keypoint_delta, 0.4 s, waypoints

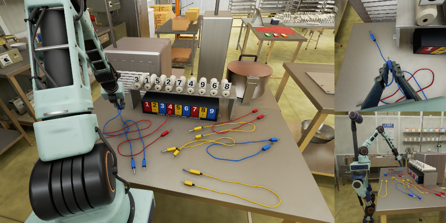R -268 521 749, -5 88 46, 99 1 10, 14. Base. Camera 1465, -2 60 80, 100 3 0

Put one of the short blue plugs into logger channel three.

R597508476534500506507499496 B500500500
